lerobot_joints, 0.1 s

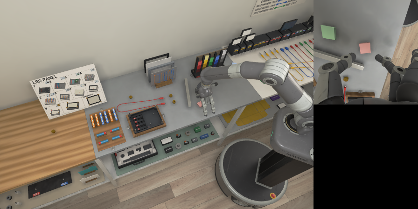R joints -13 42 -25 99 -142 -52 35, 624 -56 69, 0 1 -100, -71 71 1, 56, tips 0 -41 176, 30 124 157, 0 38 178, -30 124 157. Torso joints 795. Base. Camera 571 852 1334, 22 -50 -84, -92 -40 0
{"j1.pos": -12.8, "j2.pos": 42.4, "j3.pos": -24.9, "j4.pos": 98.7, "j5.pos": -141.8, "j6.pos": -51.9, "j7.pos": 34.5, "grip.pos": 37, "thumb_x.pos": 0.0, "thumb_y.pos": -40.9, "thumb_z.pos": 175.7, "index_x.pos": 30.3, "index_y.pos": 124.3, "index_z.pos": 156.9, "middle_x.pos": 0.0, "middle_y.pos": 38.3, "middle_z.pos": 178.2, "ring_x.pos": -30.3, "ring_y.pos": 124.3, "ring_z.pos": 156.9, "t1.pos": 794.6, "forward.pos": 0.0, "left.pos": 0.0, "turn_left.pos": 0.0}

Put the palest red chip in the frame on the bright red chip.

{"j1.pos": -12.5, "j2.pos": 43.8, "j3.pos": -24.4, "j4.pos": 98.7, "j5.pos": -141.4, "j6.pos": -50.3, "j7.pos": 33.4, "grip.pos": 37, "thumb_x.pos": 0.0, "thumb_y.pos": -41.0, "thumb_z.pos": 175.7, "index_x.pos": 30.3, "index_y.pos": 124.6, "index_z.pos": 156.6, "middle_x.pos": 0.0, "middle_y.pos": 38.4, "middle_z.pos": 178.2, "ring_x.pos": -30.3, "ring_y.pos": 124.6, "ring_z.pos": 156.6, "t1.pos": 794.6, "forward.pos": 0.0, "left.pos": 0.0, "turn_left.pos": 0.0}
